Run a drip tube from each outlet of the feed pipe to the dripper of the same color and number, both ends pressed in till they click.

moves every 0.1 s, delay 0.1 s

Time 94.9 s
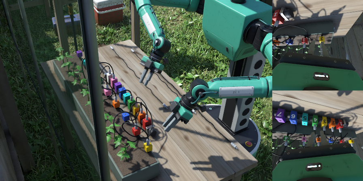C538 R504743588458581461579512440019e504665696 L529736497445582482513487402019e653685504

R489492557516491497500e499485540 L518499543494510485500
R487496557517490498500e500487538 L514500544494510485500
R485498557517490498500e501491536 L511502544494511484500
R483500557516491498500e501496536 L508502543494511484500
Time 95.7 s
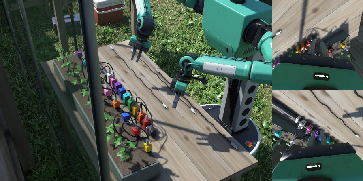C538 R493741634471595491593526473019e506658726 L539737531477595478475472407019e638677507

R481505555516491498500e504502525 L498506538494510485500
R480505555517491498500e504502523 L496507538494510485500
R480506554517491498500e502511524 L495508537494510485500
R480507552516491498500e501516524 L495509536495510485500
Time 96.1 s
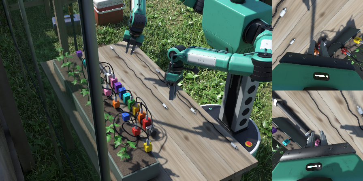C538 R484744661475596513596526496019e508660742 L539741550497595469452471417019e614672516

R480508553516491498500e501521524 L494510536495510485500
R480509552516491499500e502520523 L493511535494510485500
R479510552516491499500e503515519 L493513534494510486500
R480511551516491498500e503518518 L493514532494510486500
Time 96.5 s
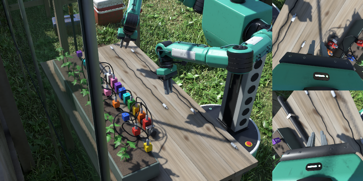C538 R475748684475591532596521515019e510668753 L536746565513590459434477428019e594672529

R481513550516491498500e503518516 L493515531494510486500e458505538
R480516549516491499500e503519514 L492519530494510485500e459500544
R480518547516491499500e502520512 L493521527495510486500e463504544
R481523544516491499500e501519508 L494525522495510486500e468516539
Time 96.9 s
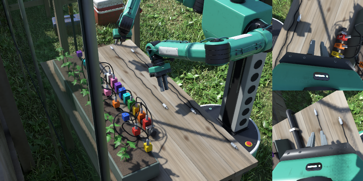C538 R468754704473584547594513531019e512674760 L533752578524583449422486440019e580673543

R483529540516491499500e499522505 L496531517494510486500e472526536
R487530531513492499500e498521501 L498532510495508489500e479528528
R492526519508495499500e497517498 L501528503497504494500e488523517
R497517509e497513496 L503519499499502497500
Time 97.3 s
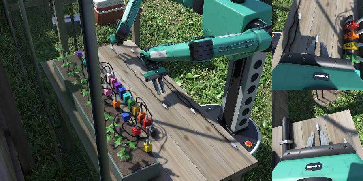C538 R460767722468573561589502545019e512683763 L530765586532572439412498452019e569682558

R500506502e498507497
R501500500 L502501499
hold
L501500500
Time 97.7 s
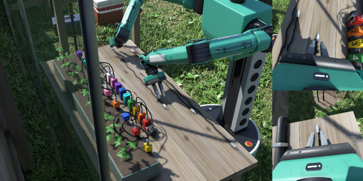C538 R459771724467571562589500546019e512686763 L531770585533570437411500454019e568685560

hold
hold
R502498497 L502499499
L502500498
hold
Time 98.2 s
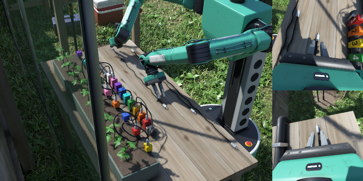C538 R459771724467571562589500546019e512687763 L531770585533571437411500453019e568685560

hold
hold
R498502507 L505502493
R494506513e503510507 L509506485500501500500
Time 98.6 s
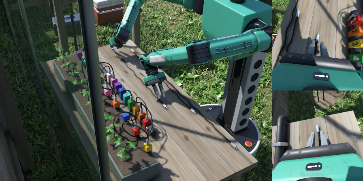C538 R459771724467571562589500547019e512687763 L531771585533571437411500454019e568685560

R494509514e503515507 L510509484
R494510513 L508510487
R496509509 L506510491
R498507504 L503508495
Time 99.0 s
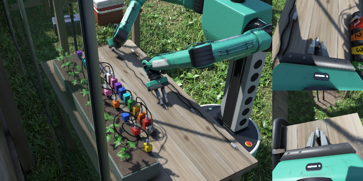C538 R456776730467571562589500546019e513691766 L534775578533571437411500454019e570686555

R501506502 L502506498
R501504500 L502505499
R501501499
L501500500
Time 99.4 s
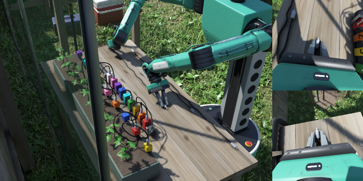C538 R455779731467571563589500546019e513692766 L535778578533570437411500454019e570688554

hold
hold
R501500499500500500481 L501499500500500501481
hold
L501499499500500500500
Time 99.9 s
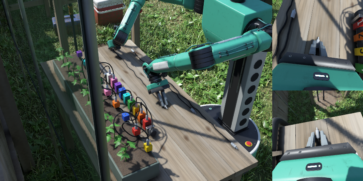C538 R456779731467571563589500546012e513692766 L535778578532571437411500454011e570689554

hold
hold
hold
R501491498 L501492499
R501480495 L500484498
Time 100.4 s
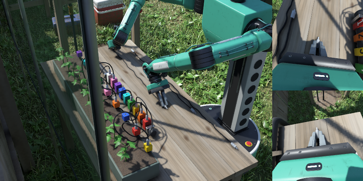C538 R455779731468571563589500546011e513692765 L535778577532571437411500454011e570689554

R503465488496502501500 L500474495502497504500
R504456480492505501500 L500467491503495508500e513476484
R504454474489507501500e500485499 L498465487504493511500e517474481
R504456470488508502500e498484495 L496467485505491512500e520479478
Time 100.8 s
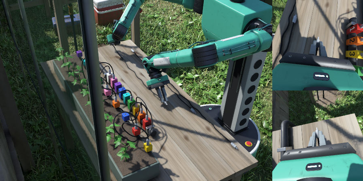C538 R456766726468574559590504543011e514688768 L534768575530574440413496451011e574681549

R503458465487508502500e496486491 L495468483506491512500e522481477
R502461464487508501500e495488489 L495470481505492512500e523482478
R501462462486508502500e494489487 L494470480505491513500
R501463460486508502500e493488484 L493471479505491513500
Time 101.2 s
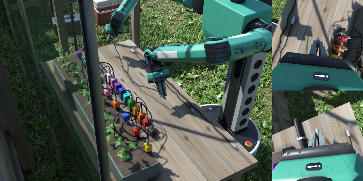C538 R456748711473584547594513530011e513682765 L531754568523584450422485439011e584671539

R501465458486509502500 L492470478505491513500
R500467456486508502500 L491471476505491513500
R499469454486508502500 L490473475505491513500
R499471453486508502500 L488473474505492513500
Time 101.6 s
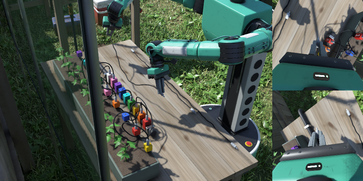C538 R455733693475591532597522514011e510677758 L527741559512591460435477427011e595666530

R499474452486508502500 L487474473505492513500
R499475451486508502500e492491471 L487475472505491513500e519497488
R500477450486508502500e492490470 L486476471505491514500e518496490
R502479449486508502500e493493470 L485476471505491514500e515499491
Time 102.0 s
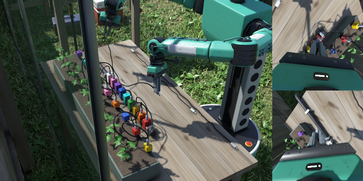C538 R454721672475596515597526497011e506673747 L520730547499595468451472418011e605664524

R504482448486508502500 L484478471505491513500e512501493
R505485447486508502500 L483479472505491513500
R508488447486508502500 L482480473505491514500
R511491447486508502500 L482482474505491514500
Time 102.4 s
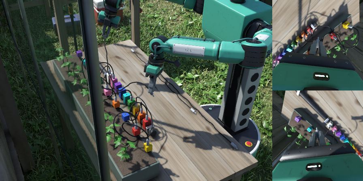C538 R454713645473596496594526476011e503671731 L511719533481595476471471409011e612664519

R515495448486508503500e496502472 L482484477505491513500
R518498449486508503500e497502474 L481486480505492513500
R521502451486508502500e498503476 L482488484505492513500
R525507453486508501500 L482490488505491513500
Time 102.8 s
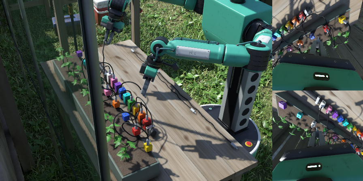C538 R460711622467592481589523460011e501671720 L502713523466592481489476404011e614666517

R529513459486508502500 L481494493505491513500
R532519465486507502500 L481498499505492513500
R533527476486507502500 L482504505505492513500e496507500
R531534487487508502500 L483510509504492513500
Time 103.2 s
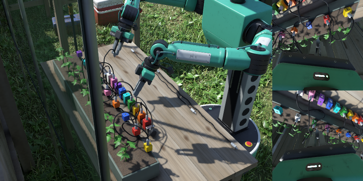C538 R471717605462587468583517447011e500675715 L495711520453586483504482402011e613669517

R525541496487508502500e497524504 L484516512504492513500
R518546500487507501500 L486522512505492512500
R507548499487507501500 L489529510505492512500
R498548496488507501500 L492534508505492512500
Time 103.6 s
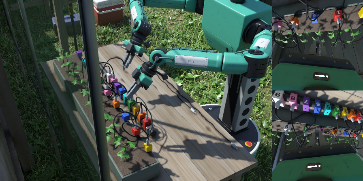C538 R482734601455578457576508435011e499686717 L487718525440578482519492402011e613673516

R493540494492505501500 L496533505503495508500
R492530495496502501500e501520495 L498529503501498504500
R493519497498501501500 L500521502
R496511499 L501513502
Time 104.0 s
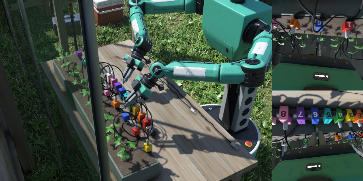C538 R479753599450571451571500429011e499700717 L485733527432571481527500404011e612682515

R498504500 L501506502
R500500500 Le497498502
hold
hold
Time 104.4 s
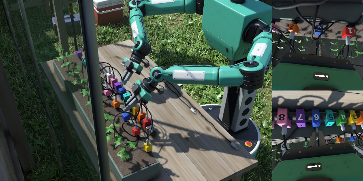C538 R478756598450571450570500429011e499702717 L485737527432570481527500404011e612683515

R501499501
hold
hold
R500499502
hold
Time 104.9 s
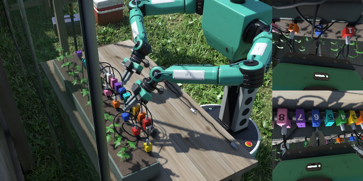C538 R478756598450571450570500429011e499702717 L485737527432571481527500404011e612683515

hold
R501499501
hold
R501501501 L501500501
R501503500 L501503501501500500500
R501504499 L501505501
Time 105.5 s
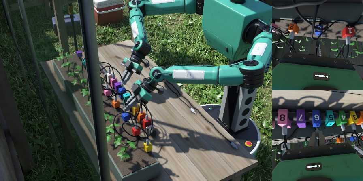C538 R478757599450571450570500429011e499702717 L485738527432571481527500404011e612683515

R501504500 L501505501
R501504501 L501504501
R501504501 L501503501
R501506501 L501505501500500499500
